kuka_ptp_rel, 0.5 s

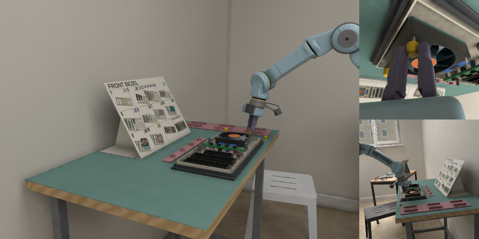R joints -6 36 -14 91 9 56 -80, 637 -7 70, 15 15 -98, -70 71 0, 14. Torso joints 418. Base. Camera 363 1166 352, 45 -87 -21, -89 -46 0

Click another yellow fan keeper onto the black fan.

PTP_REL {A1 0.47, A2 1.46, A3 0.77, A4 0.99, A5 1.52, A6 -2.80, A7 -0.06}
GRIP(0.2)
